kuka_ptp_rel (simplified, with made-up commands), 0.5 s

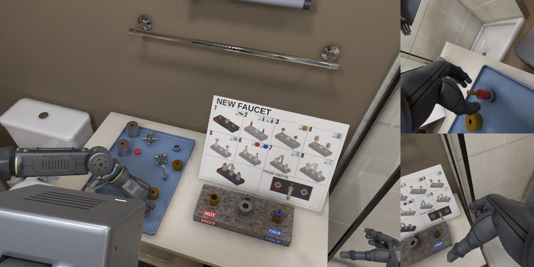R joints 10 76 -1 123 79 -55 76, 487 -276 262, 16 74 -66, 92 -35 -18, 81, tips 13 -10 103, 18 89 104, 3 90 105, -11 90 102, -24 88 86. L joints 26 85 -51 123 103 -42 -74, 372 264 71, 25 0 -97, 0 100 0, 39, tips 13 -13 105, 20 -65 106, 5 -64 105, -9 -33 56, -18 -33 50. Torso joints 760. Base. Camera 69 -142 885, 58 38 -72, 56 -83 1

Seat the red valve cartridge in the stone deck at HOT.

R: PTP_REL {A1 -0.12, A2 0.04, A3 0.11, A4 0.03, A5 0.02, A6 0.03, A7 0.01}
L: PTP_REL {A1 -1.28, A2 -1.48, A3 -0.88, A4 -1.57, A5 -1.15, A6 1.19, A7 -1.14}
L: GRIP(28.2)
L: SET_thumb({thumb_x 0.1, thumb_y -9.0, thumb_z -0.2})
L: SET_index({index_x 0.0, index_y 8.2, index_z -0.1})
L: SET_middle({middle_x 0.0, middle_y 7.1, middle_z -0.1})
L: SET_ring({ring_x 0.0, ring_y -1.0, ring_z 0.1})
L: SET_little({little_x -0.2, little_y -0.1, little_z -1.1})
